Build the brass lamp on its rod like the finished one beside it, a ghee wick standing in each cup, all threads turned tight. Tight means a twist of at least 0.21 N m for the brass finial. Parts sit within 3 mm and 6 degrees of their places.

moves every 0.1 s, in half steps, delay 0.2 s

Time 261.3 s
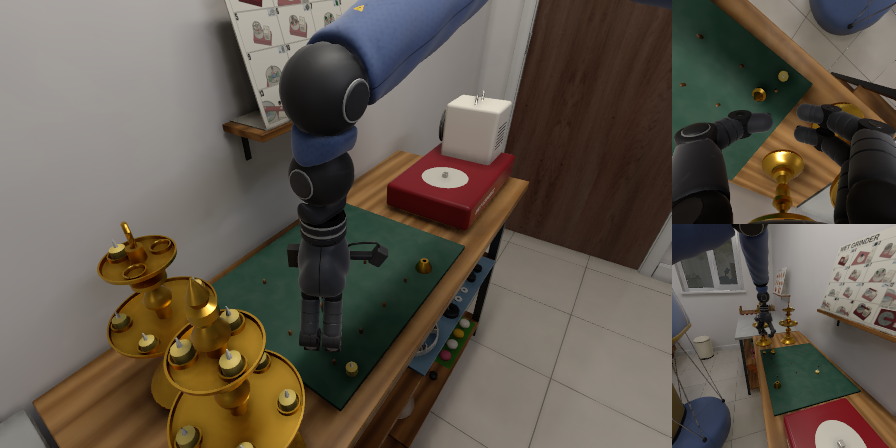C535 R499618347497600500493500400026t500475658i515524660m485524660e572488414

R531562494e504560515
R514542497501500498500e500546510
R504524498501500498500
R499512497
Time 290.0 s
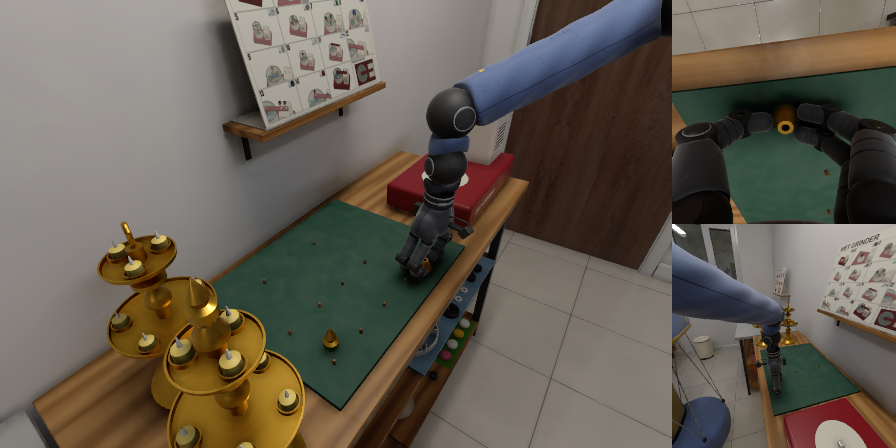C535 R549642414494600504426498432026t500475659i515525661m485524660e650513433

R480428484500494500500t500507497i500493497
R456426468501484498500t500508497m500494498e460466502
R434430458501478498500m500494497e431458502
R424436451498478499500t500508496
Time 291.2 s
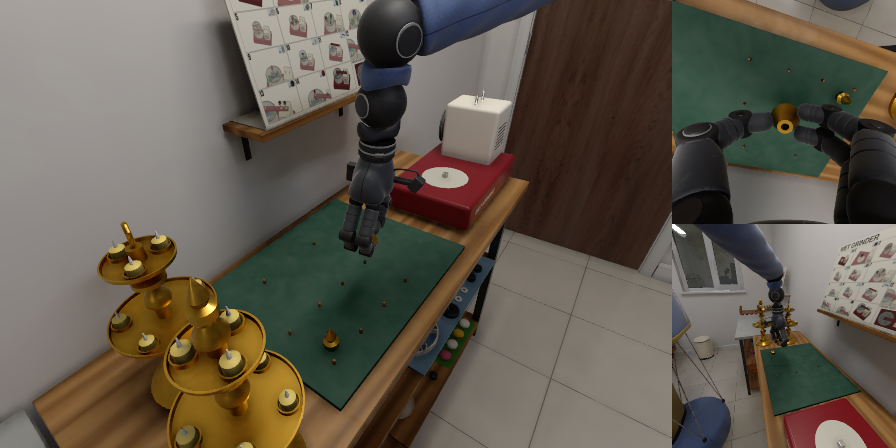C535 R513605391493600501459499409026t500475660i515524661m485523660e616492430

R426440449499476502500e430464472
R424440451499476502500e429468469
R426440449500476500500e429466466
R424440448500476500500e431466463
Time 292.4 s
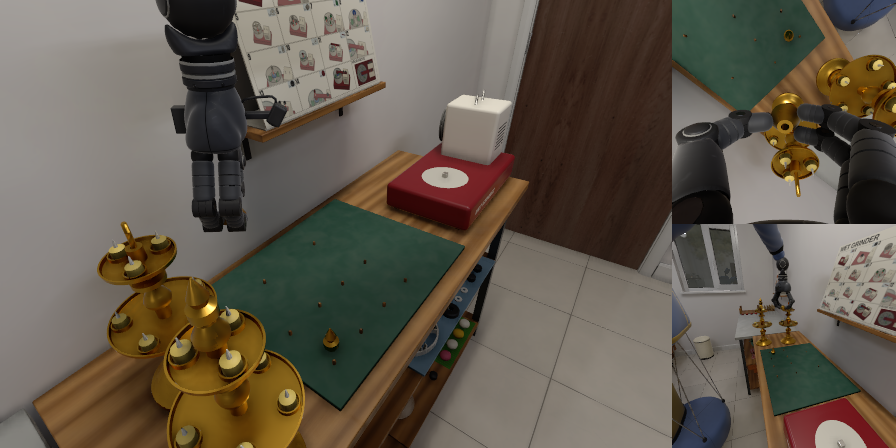C535 R460566358494600497515498401026t500475660i515524661m485523660e566457398

R422450447500480500500
R419466448500486500500e429488430
R429484454501492503500e438496441
R449494468
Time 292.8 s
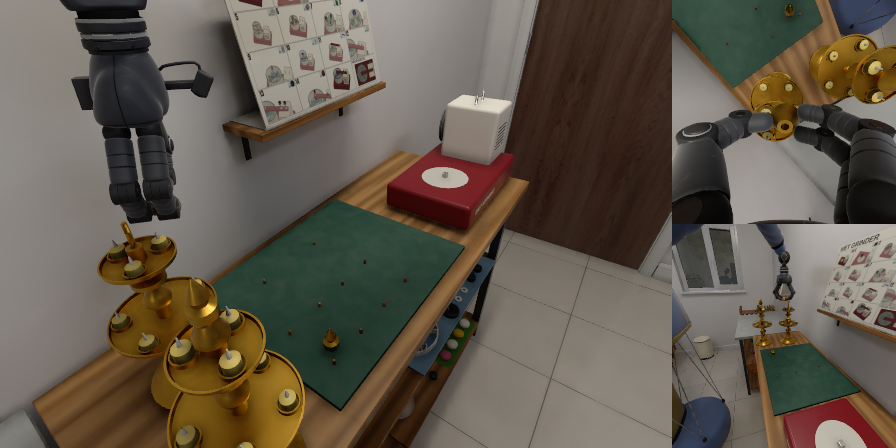C535 R445557349495600496528498404026t500475660i515524661m485523660e555453387

R472500484
R487500491
R496498492
R497496493
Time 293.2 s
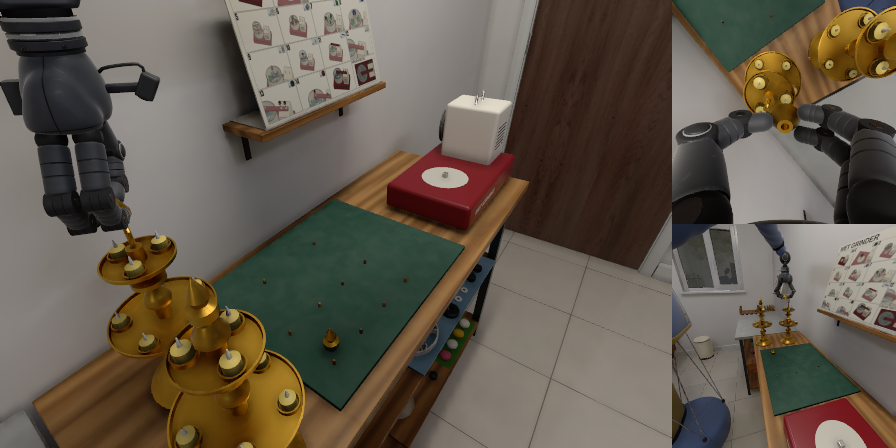C535 R435556343494600496530498405026t500475660i515524661m485523660e545452377

hold
hold
hold
hold
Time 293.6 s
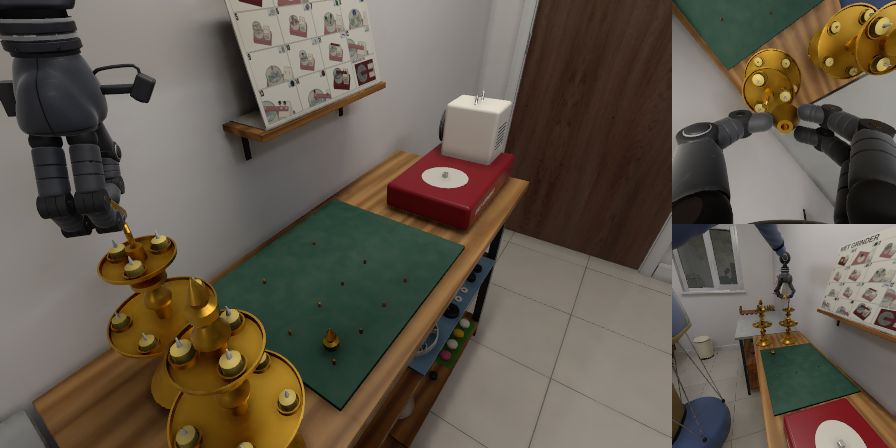C535 R434556342494600496530498405026t500475660i515524661m485523660e544452376

R497500515504500498500
R493504529507500497500
R490506529507500497500
R491510523506500499500
R497514512504500501500
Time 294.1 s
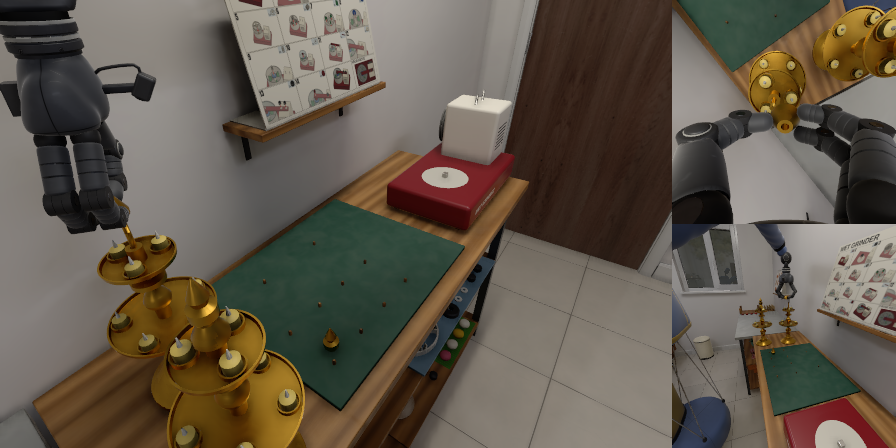C535 R433557346495600499530500405026t500475660i515524661m485523660e543452375

R502514501
R502506497
R501500496
hold
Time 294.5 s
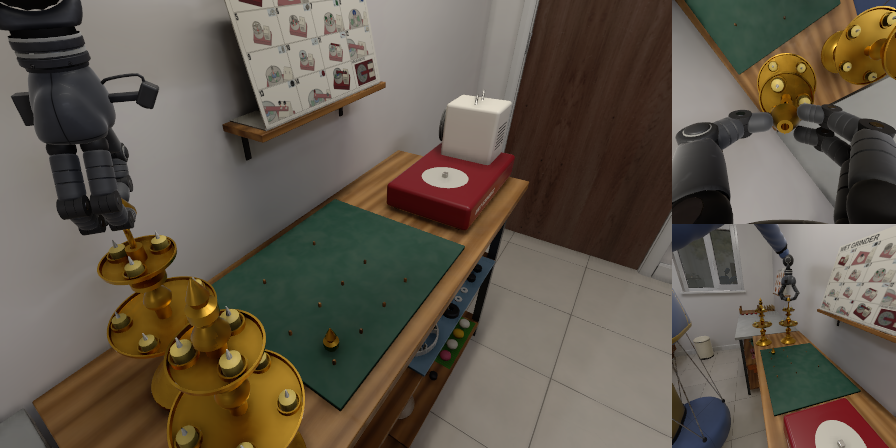C535 R432561350496600501531502405026t500475660i515524661m485523660e542454375

hold
hold
R501500496
R501504496
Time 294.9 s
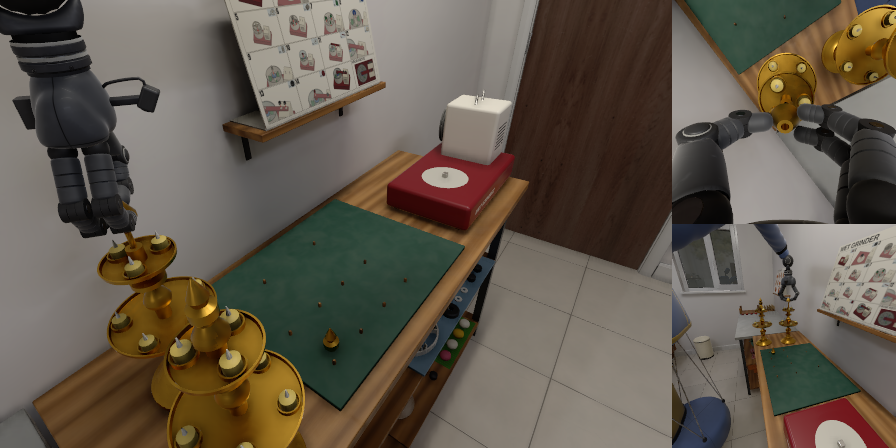C535 R432561350496600501531503405026t500475660i515524661m485523660e541454375

R501508496
R499508497
R501508498
R502506497
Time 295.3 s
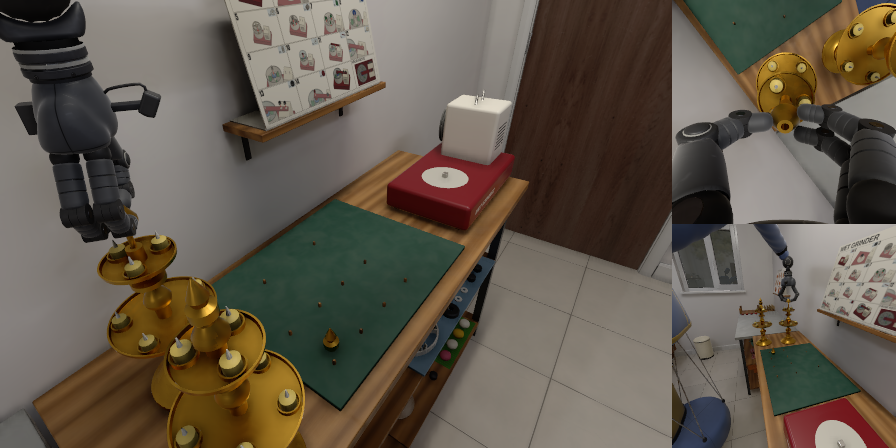C535 R432563350496600501531503405026t500475660i515524661m485523660e541455375

R502504497
hold
hold
hold
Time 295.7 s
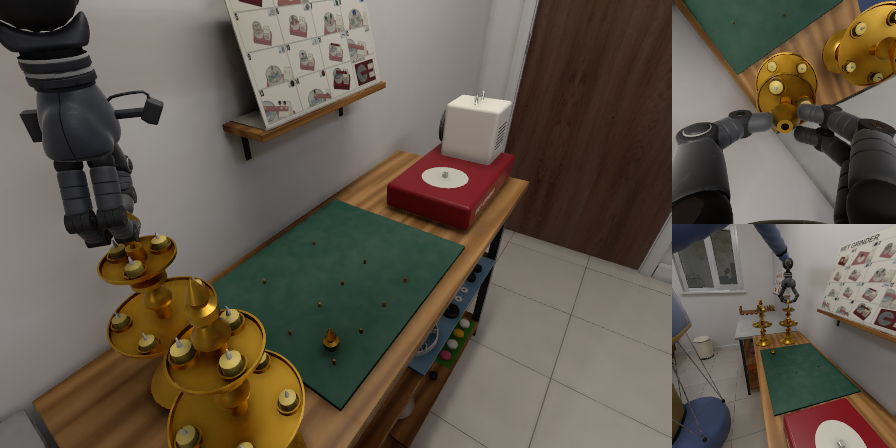C535 R432565350496600501531503405026t500475660i515524661m485523660e541456376

R499510497
R499524497
R501526496m500493496
R502518497
R502514497
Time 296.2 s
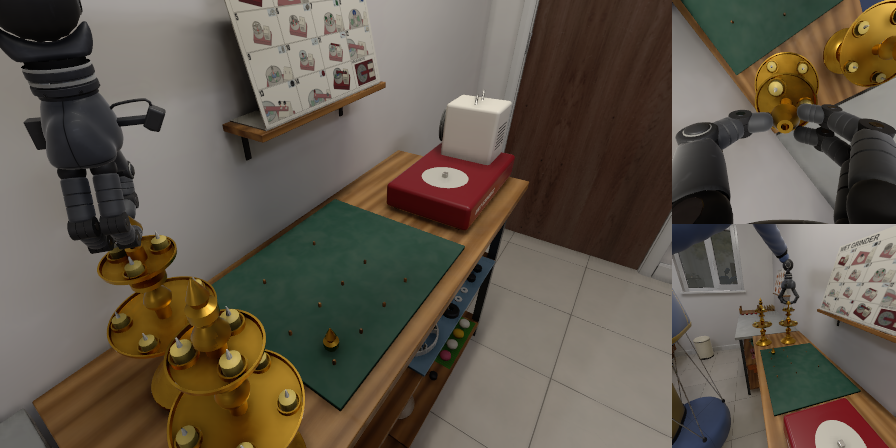C535 R432568350496600501531503405026t500475660i515524661m485523660e540458376

R501512496e492510497
hold
R501498496
hold
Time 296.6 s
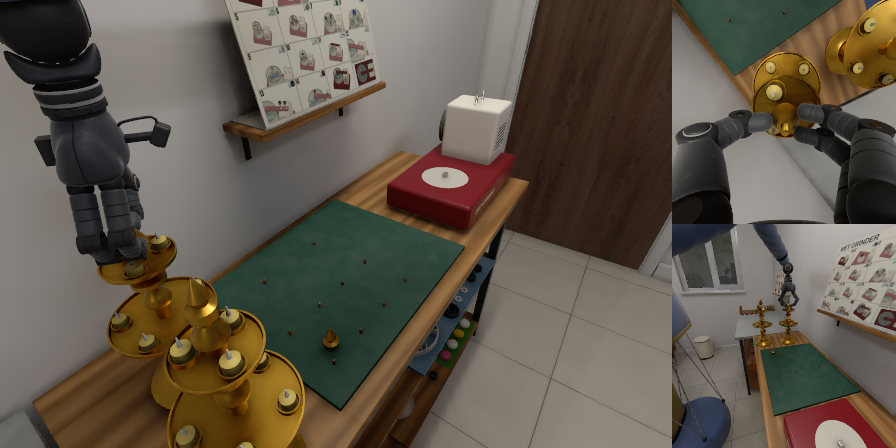C535 R432572350496600501531503405026t500475660i515524661m485523659e539460377

hold
R501498498t500504498i500497499m500496498
Rt500499500i500499500m500499500
Rt500498500i500502500m500502500
Rt500497500i500503500m500503500
Rt500496500i500505500m500505500
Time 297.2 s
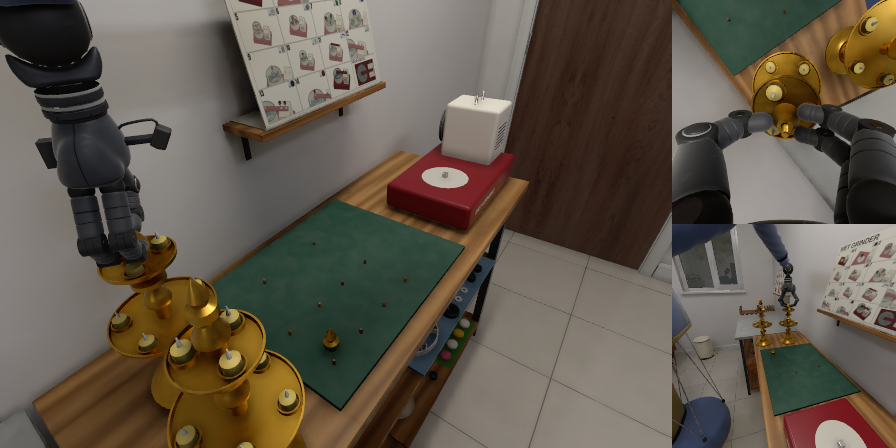C535 R432572350496600501531503405027t500475659i515525661m485523660e539460377

Rt500494500i500505500m500505500
Rt500496499
hold
hold
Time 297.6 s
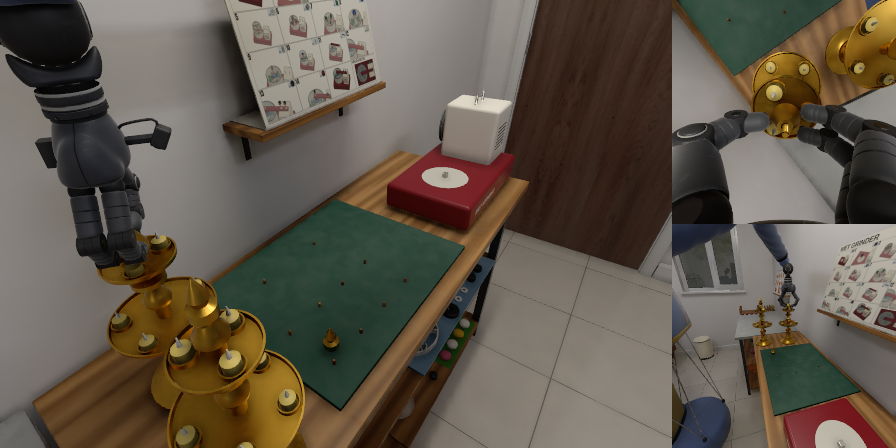C535 R432572350496600501531503405037t500470659i515529661m485528660e539460377

hold
Ri500500499
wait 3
R501474496
R502450497
R505438496
R514446497500496500500
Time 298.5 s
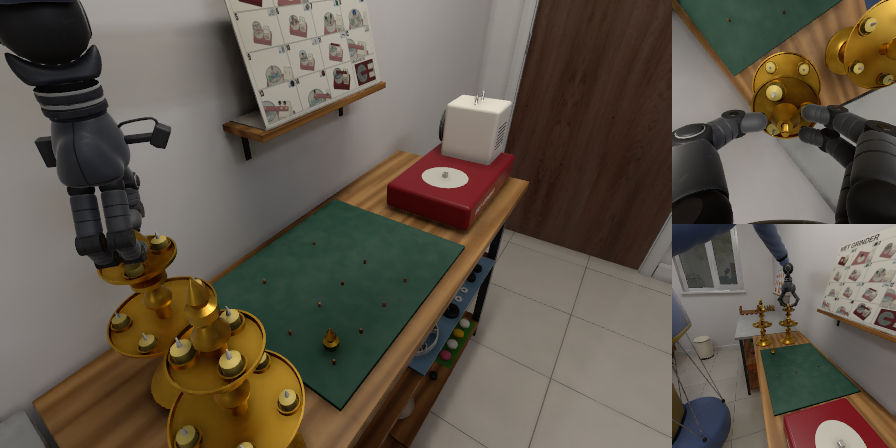C535 R432571350496600501531503405039t500468658i515530660m485529660e540459376

R538484504501484498500
R564526509499472497500e537498537
R579550512499466497500
R583558510499464497500
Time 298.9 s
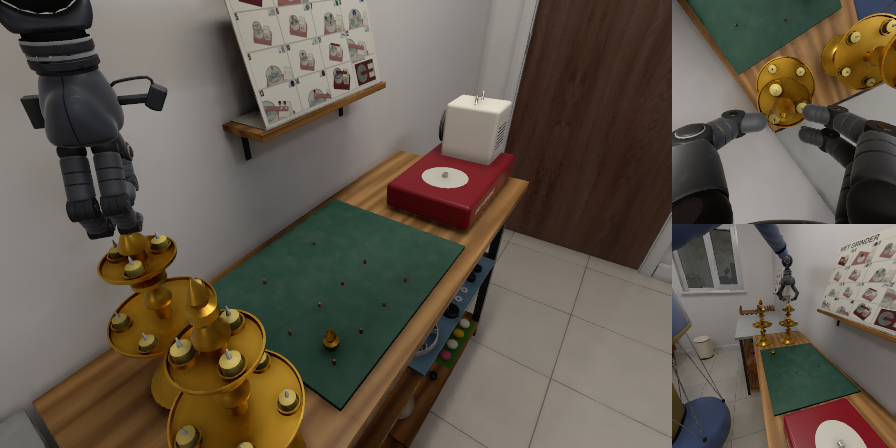C535 R436562350496600501536503407039t500468658i515530660m485529660e544454377

R582562507499464497500
R579562508499464497500
R576564508501462498500e537522545
R574568509501462498500e534522540
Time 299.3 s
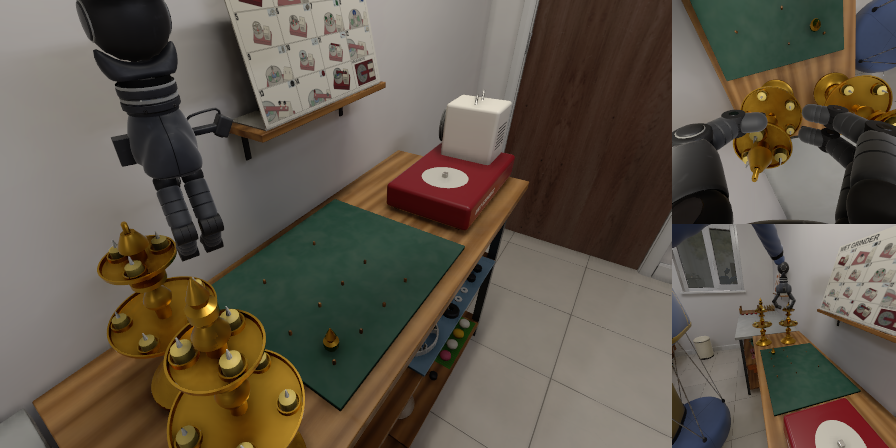C535 R454574353497600500560502420039t500468658i515530660m485529660e555456389

R572574508499464497500e529526536
R568576507499464497500e526532537
R565578508501464498500e519534532
R565580508501464498500e518542534
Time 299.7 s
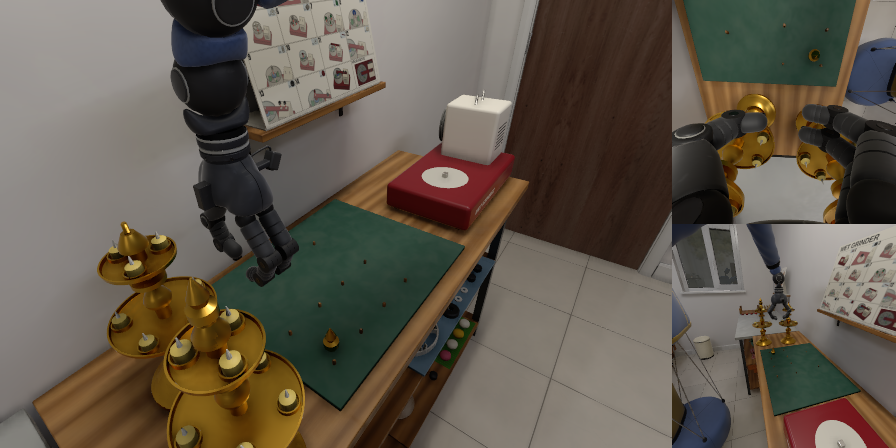C535 R470590355498600500580501440039t500468658i515530660m485529660e563460398

R563580507501464498500e522570546
R562580508501464498500e522574546
R560582507501464498500e516556533
R555574504501468498500e517558531
